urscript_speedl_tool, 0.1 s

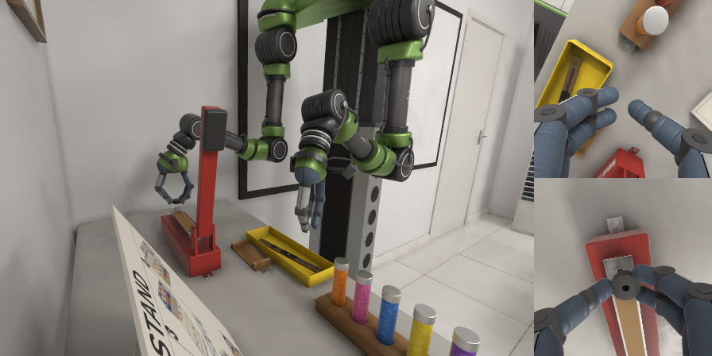R -283 261 786, 1 100 1, 88 -1 48, 17, tips 0 -17 144, 12 17 146, -12 18 146. L 88 209 497, 0 100 0, -45 0 -89, 9, tips 0 13 145, 12 -12 146, -12 -13 146. Base. Camera 1176, 1 23 97, 100 -2 0

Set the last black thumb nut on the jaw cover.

speedl(in_tool([0.000, 0.000, 0.000, 0.00, 0.00, 0.00]), a=5) # right
rq_move(250) # right
set_thumb([0.000, 0.000, 0.000]) # right
set_index([0.000, 0.000, 0.000]) # right
set_middle([0.000, 0.000, 0.000]) # right
speedl(in_tool([0.001, -0.003, -0.002, 0.00, 0.00, 0.00]), a=5) # left
rq_move(236) # left
set_thumb([0.000, 0.000, 0.000]) # left
set_index([0.000, 0.000, 0.000]) # left
set_middle([0.000, 0.000, 0.000]) # left
set_base([0.000, 0.000, 0.00])
